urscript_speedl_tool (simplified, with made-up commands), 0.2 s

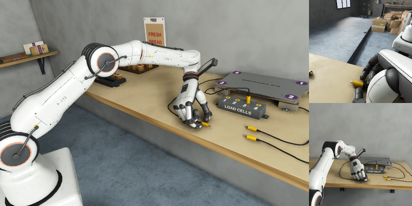R 155 473 706, 38 86 -35, -67 0 -74, 12, tips 24 43 154, 25 90 157, 9 62 105, -14 57 94, -31 55 85. Camera 475, -4 45 89, 100 9 0

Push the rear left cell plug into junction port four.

speedl(in_tool([-0.004, 0.002, 0.011, 0.00, 0.00, 0.00]), a=5)
rq_move(233)
set_thumb([0.000, 0.000, 0.000])
set_index([0.000, 0.000, 0.000])
set_middle([0.000, 0.000, 0.000])
set_ring([0.000, 0.000, 0.000])
set_little([0.000, 0.000, 0.000])
